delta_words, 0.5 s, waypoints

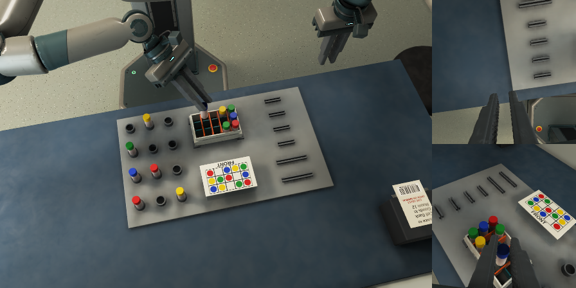R -37 851 518, 59 71 -39, -55 0 -84, 19. L 290 778 611, 0 100 0, -98 0 -20, 17. Base. Camera 1791, 0 91 42, 100 0 0

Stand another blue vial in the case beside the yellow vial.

R right 26 down 11 away 15 tipaway 0 close 19 L left 1
